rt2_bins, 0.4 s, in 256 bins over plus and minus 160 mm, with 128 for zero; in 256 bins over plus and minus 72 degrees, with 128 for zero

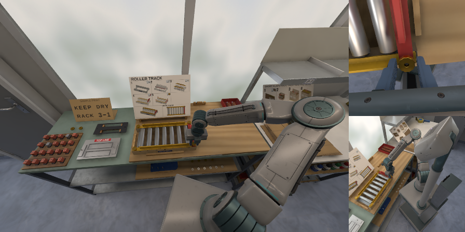R 369 169 96, -1 0 -100, 35 -94 -1, 31. Base. Head 18 48. Camera -1 174 734, 64 21 -74, 31 -95 0

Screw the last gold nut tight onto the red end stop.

0 128 128 128 128 127 182 210 128 128 128 128 128
